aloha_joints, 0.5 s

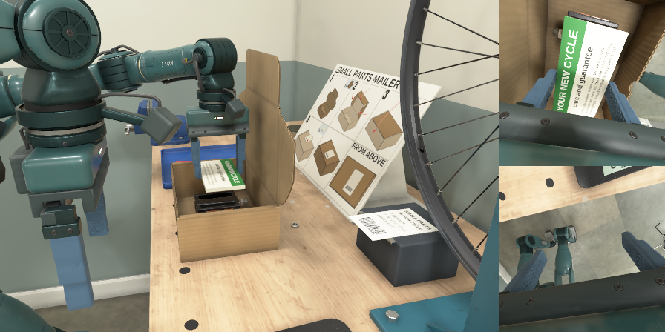R joints -10 122 23 118 -57 84 -145, 351 -328 159, 0 0 -100, 0 -100 0, 110. L joints 100 4 -86 61 -84 99 -33, 533 -8 112, 0 0 -100, -100 1 0, 70. Torso joints 323. Base. Camera 431 -673 373, 22 91 -36, 97 -24 0
[1.742, 0.072, -1.504, 1.060, -1.461, 1.720, -0.580, 0.63, -0.166, 2.137, 0.395, 2.051, -0.989, 1.475, -2.528, 1.00, 0.323, 0.000, 0.000, 0.000]

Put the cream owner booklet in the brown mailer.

[1.640, 0.094, -1.556, 1.107, -1.520, 1.618, -0.567, 0.58, -0.165, 2.136, 0.394, 2.051, -0.990, 1.475, -2.528, 1.00, 0.323, 0.000, 0.000, 0.000]
